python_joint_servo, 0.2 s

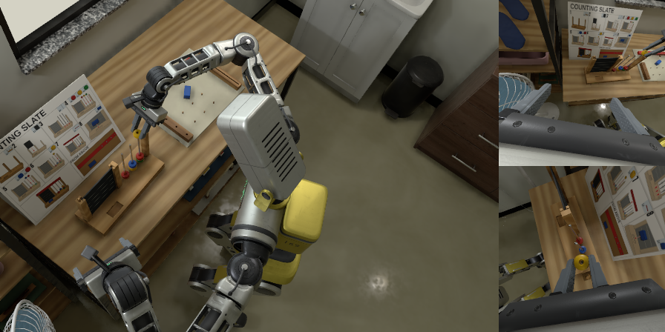R joints 113 49 -105 102 -67 63 -16, 481 -135 1028, 19 41 -89, 91 -42 0, 25. L joints 79 74 -30 113 -75 97 7, 397 302 1186, 52 -37 -77, -58 -81 0, 110. Torso joints 378. Base. Camera 177 506 2232, -5 -47 -88, -95 -25 18
right.servo_j([1.980, 0.849, -1.839, 1.776, -1.174, 1.107, -0.279])
right.gripper.move(0.025)
left.servo_j([1.386, 1.298, -0.518, 1.971, -1.314, 1.693, 0.126])
left.gripper.move(0.110)
torso.move(0.378)
base.move(0.000, 0.000, 0.000)

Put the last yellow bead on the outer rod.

right.servo_j([1.964, 0.852, -1.846, 1.781, -1.188, 1.090, -0.281])
right.gripper.move(0.022)
